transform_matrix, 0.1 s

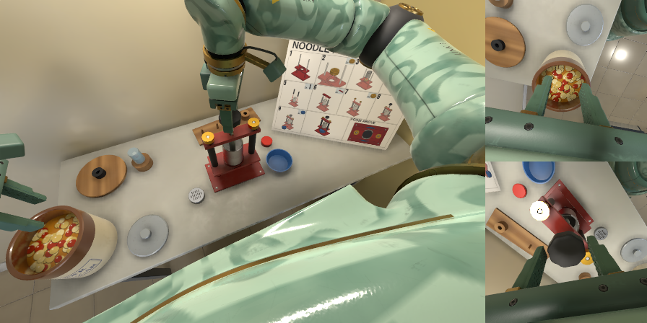R 405 -136 265, 0 0 -100, -84 55 0, 60. L 362 261 253, 0 0 -100, -100 6 0, 41. Base. Head -26 60. Camera 123 -29 584, 45 -22 -87, -43 -90 0
right matrix: -0.546 -0.838 -0.002 0.405 -0.838 0.546 -0.002 -0.136 0.003 0.001 -1.000 0.265; gripper: 0.060
left matrix: -0.059 -0.998 0.001 0.362 -0.998 0.059 0.001 0.261 -0.001 -0.001 -1.000 0.253; gripper: 0.041
base: 0.000 0.000 0.000
head: -0.450 1.051

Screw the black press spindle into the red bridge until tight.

right matrix: -0.455 -0.890 -0.003 0.405 -0.890 0.455 -0.002 -0.135 0.003 0.002 -1.000 0.265; gripper: 0.065
left matrix: -0.059 -0.998 0.002 0.362 -0.998 0.059 0.001 0.261 -0.001 -0.001 -1.000 0.253
